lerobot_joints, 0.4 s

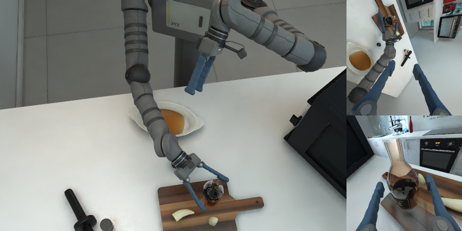R joints 60 -14 -44 44 -121 45 -55, 712 283 87, 37 85 -37, 91 -40 0, 124. L joints 117 41 -67 114 -134 119 107, 510 131 442, 69 -16 -71, 68 -22 70, 55. Camera 1163 239 1506, -45 -12 -89, -29 96 2
{"right_j1.pos": 59.7, "right_j2.pos": -13.9, "right_j3.pos": -43.8, "right_j4.pos": 44.1, "right_j5.pos": -120.7, "right_j6.pos": 45.5, "right_j7.pos": -55.1, "right_grip.pos": 100, "left_j1.pos": 117.1, "left_j2.pos": 41.4, "left_j3.pos": -67.5, "left_j4.pos": 114.5, "left_j5.pos": -134.2, "left_j6.pos": 119.1, "left_j7.pos": 107.0, "left_grip.pos": 44}

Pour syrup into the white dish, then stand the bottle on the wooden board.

{"right_j1.pos": 58.5, "right_j2.pos": -11.8, "right_j3.pos": -44.7, "right_j4.pos": 48.5, "right_j5.pos": -122.3, "right_j6.pos": 46.4, "right_j7.pos": -52.4, "right_grip.pos": 100, "left_j1.pos": 117.1, "left_j2.pos": 41.4, "left_j3.pos": -67.4, "left_j4.pos": 114.5, "left_j5.pos": -134.2, "left_j6.pos": 119.0, "left_j7.pos": 107.0, "left_grip.pos": 44}
